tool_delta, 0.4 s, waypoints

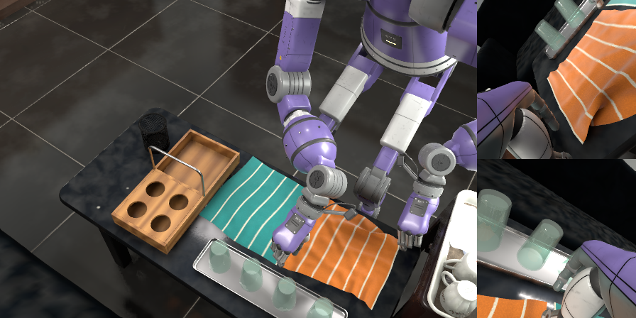R 122 1007 488, -5 100 -5, -73 -7 -68, 18, tips 16 24 124, 15 69 125, 7 44 74, -10 40 66. L 425 1010 537, 19 97 -14, 56 0 83, 22, tips 15 -21 124, 15 -72 125, 7 -44 74, -10 -40 66. Base. Camera 1485, 0 79 62, 100 0 0

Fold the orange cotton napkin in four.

R498397450507500465514t500490500i500509500m500500500r500500499 L508396453500527507510t500507500i500494500m500500499r500500500 B500500500
